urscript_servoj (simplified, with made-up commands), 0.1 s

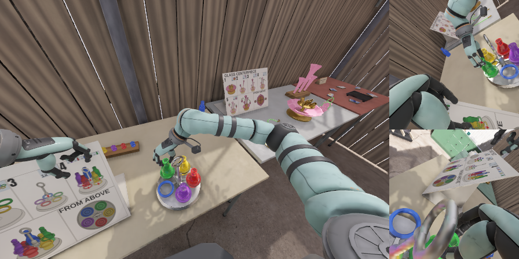R joints 70 47 -58 106 109 -71 -2, 450 -26 135, -1 1 -100, 4 100 1, 17, tips 13 23 104, 20 53 105, 5 54 105. L joints 72 89 -44 134 113 -71 42, 406 185 272, 0 0 -100, -70 72 0, 22, tips 13 -15 104, 13 -63 105, 6 -36 63. Torso joints 223. Base. Head -18 35. Camera 156 -26 572, 69 -26 -68, -31 -95 5
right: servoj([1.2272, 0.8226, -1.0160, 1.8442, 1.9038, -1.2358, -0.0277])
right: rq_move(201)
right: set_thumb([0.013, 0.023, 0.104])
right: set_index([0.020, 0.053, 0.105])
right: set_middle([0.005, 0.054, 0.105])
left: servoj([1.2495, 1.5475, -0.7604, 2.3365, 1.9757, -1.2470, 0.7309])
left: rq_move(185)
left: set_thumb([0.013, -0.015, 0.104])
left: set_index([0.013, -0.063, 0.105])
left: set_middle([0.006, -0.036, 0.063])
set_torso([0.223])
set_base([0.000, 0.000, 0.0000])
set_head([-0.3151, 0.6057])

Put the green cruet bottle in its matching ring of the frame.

right: servoj([1.1997, 0.8109, -1.0244, 1.8344, 1.8723, -1.2179, -0.0475])
right: rq_move(247)
right: set_thumb([0.014, 0.036, 0.100])
right: set_index([0.019, 0.046, 0.104])
right: set_middle([0.005, 0.048, 0.103])
left: rq_move(184)
